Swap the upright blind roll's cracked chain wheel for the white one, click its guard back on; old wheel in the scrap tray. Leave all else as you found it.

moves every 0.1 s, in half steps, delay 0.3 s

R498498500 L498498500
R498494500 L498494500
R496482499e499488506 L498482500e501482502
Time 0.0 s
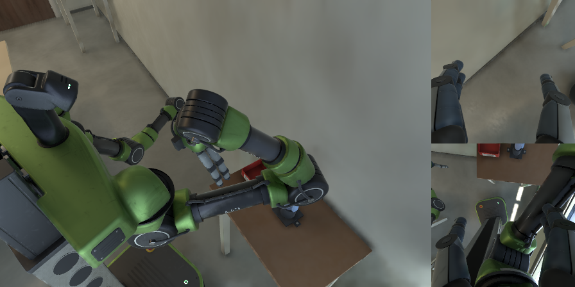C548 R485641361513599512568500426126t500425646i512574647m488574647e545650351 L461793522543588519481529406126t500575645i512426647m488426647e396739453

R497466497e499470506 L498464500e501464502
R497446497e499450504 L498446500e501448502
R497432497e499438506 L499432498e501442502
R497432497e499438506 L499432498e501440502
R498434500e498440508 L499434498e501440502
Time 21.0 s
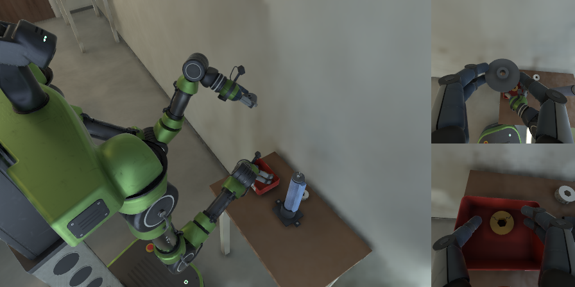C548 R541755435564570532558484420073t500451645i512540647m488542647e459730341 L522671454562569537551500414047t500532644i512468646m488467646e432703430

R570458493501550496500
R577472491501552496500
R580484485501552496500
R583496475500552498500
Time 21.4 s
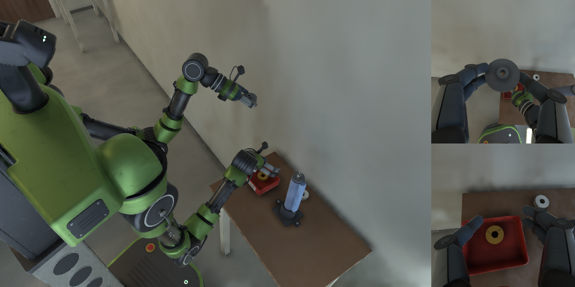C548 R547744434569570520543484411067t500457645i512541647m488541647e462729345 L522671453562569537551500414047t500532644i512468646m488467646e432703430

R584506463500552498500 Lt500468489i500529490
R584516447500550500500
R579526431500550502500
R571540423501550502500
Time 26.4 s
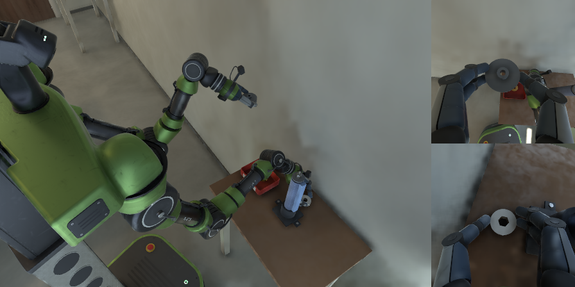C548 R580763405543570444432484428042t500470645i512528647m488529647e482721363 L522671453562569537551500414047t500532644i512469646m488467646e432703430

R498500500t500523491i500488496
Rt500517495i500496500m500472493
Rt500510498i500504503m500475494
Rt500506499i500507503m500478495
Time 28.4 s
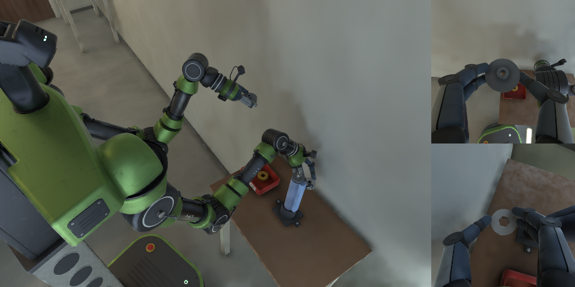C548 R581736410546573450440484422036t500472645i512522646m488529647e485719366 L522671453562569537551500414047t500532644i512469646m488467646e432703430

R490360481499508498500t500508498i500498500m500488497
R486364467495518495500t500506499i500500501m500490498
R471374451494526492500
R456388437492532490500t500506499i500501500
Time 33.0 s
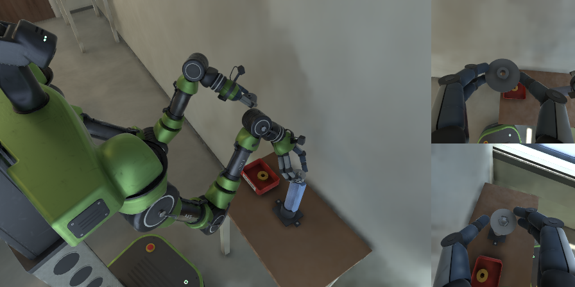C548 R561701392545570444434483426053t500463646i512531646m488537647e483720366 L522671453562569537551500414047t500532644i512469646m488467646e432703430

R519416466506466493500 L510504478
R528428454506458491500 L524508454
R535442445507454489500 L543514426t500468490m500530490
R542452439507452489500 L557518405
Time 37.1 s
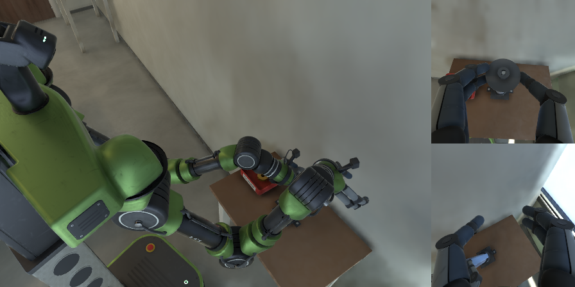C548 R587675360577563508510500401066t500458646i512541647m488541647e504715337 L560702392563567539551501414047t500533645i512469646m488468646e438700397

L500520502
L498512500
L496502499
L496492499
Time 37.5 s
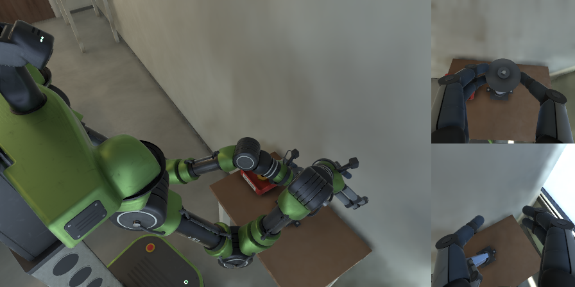C548 R587675360577563508510500401066t500458646i512541647m488541647e504715337 L560703392564567538551500414047t500532645i512469646m488468645e438701397

L496492499
hold
hold
hold
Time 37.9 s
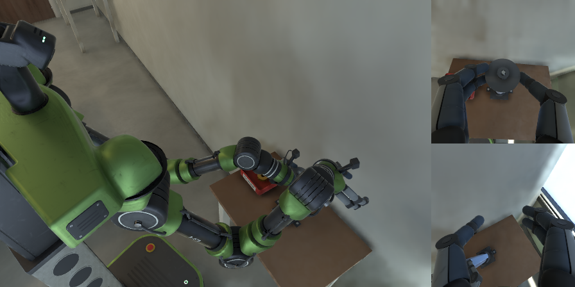C548 R587675361577563508510500401066t500458646i512541647m488541647e504715337 L560702392563568538551501414047t500532644i512468646m488467646e438700397

hold
L496496501t500474491i500521495m500522495
L496498501t500491498i500507499m500508499
Lt500501500i500499500m500499500
Lt500502500i500498500m500498500
Lt500502500i500497500m500497500
L493498496t500503500i500496500m500496500
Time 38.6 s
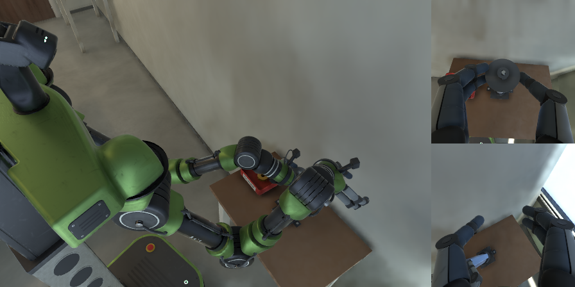C548 R587675360577563508510500401066t500458646i512541647m488541647e504715337 L560702392562568538552501414050t500534645i512468646m488466646e438700397

L475486485t500513500i500487500m500488500
L454470472t500521500i500482500m500483500
L428452457t500516500
L410440448t500508500i500491500m500492500
L408440446
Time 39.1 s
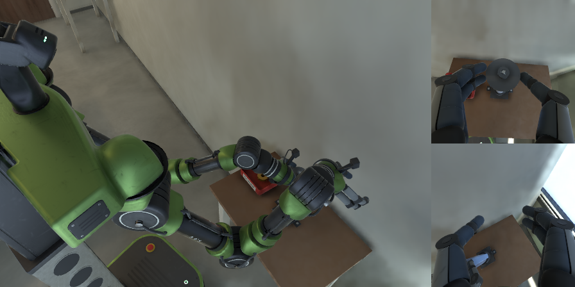C548 R587675361577563508510500401066t500458646i512541647m488541647e504715337 L558701391563568538551501414066t500542645i512459646m488458646e437701396

L415444452
L435456463
L453468474
hold
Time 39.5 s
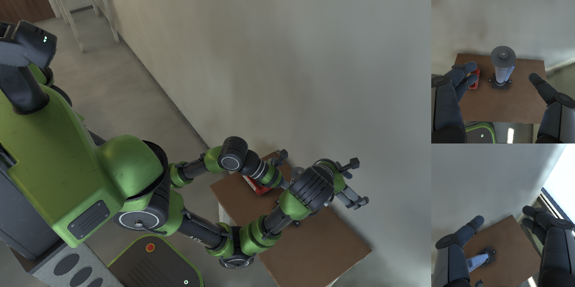C548 R587675360577563508510500401066t500458646i512541647m488541647e504715337 L547694384563568538551500414089t500554645i512448646m488448646e433704393

L485490492
hold
L494498499
hold
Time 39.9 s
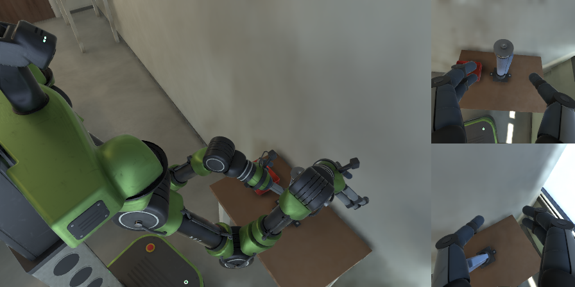C548 R587675361577563508510500401066t500458646i512541647m488541647e504715337 L539688379563568538551500414090t500554645i512447646m488447646e431706390

hold
hold
hold
hold
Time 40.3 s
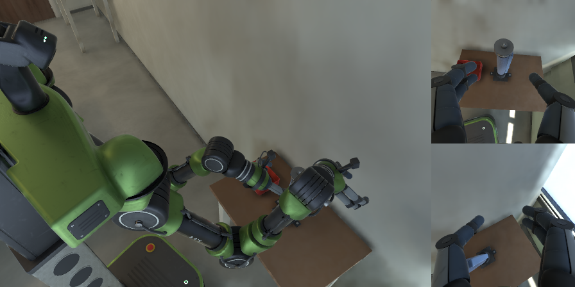C548 R587675361577563508510500401066t500458646i512541647m488541647e504715337 L539688379563568538551500414090t500554645i512447646m488447646e431706390

hold
hold
hold
hold
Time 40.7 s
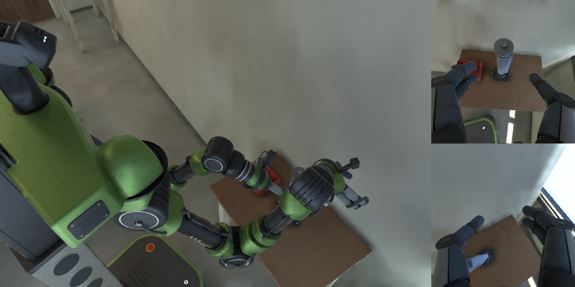C548 R587675361577563508510500401066t500458646i512541647m488541647e504715337 L538688379563568538551501414090t500554645i512447646m488447646e431706390

hold
hold
hold
hold
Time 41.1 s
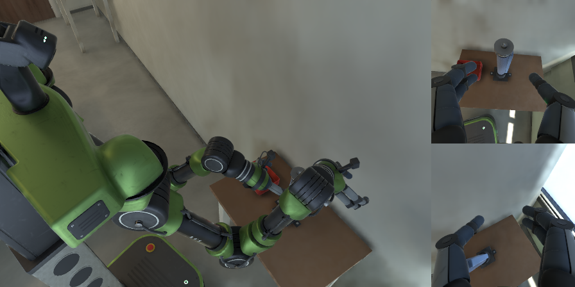C548 R587675361577563508510500401066t500458646i512541647m488541647e504715337 L538688379563568538551501414090t500554645i512447646m488447646e431706390

done
